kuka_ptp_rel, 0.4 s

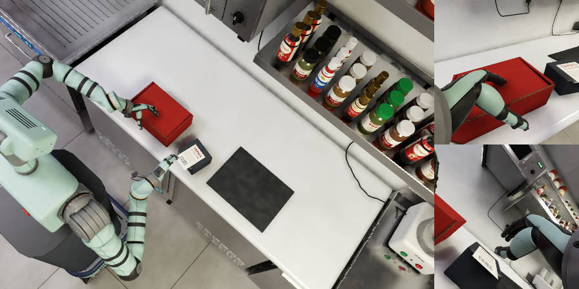R joints -7 37 -31 124 -49 -51 99, 426 -228 139, 82 -3 -57, 57 -4 82, 22, tips 13 22 104, 18 56 105, 4 57 105. L joints 66 40 -81 99 42 -46 124, 496 -14 114, -3 -60 -80, -100 0 4, 81, tips 13 10 103, 18 -89 104, 5 -92 104. Torso joints 355. Base. Camera -13 -555 1575, 40 15 -91, 64 -75 16

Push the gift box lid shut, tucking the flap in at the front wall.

R: PTP_REL {A1 -3.34, A2 -6.60, A3 -0.23, A4 -1.48, A5 -4.27, A6 -6.32, A7 0.53}
R: GRIP(22.5)
L: PTP_REL {A1 0.02, A2 -0.03, A3 -0.02, A4 -0.06, A5 0.03, A6 0.04, A7 -0.03}
L: GRIP(72.7)
L: SET_middle({middle_x -1.7, middle_y 1.2, middle_z 1.0})
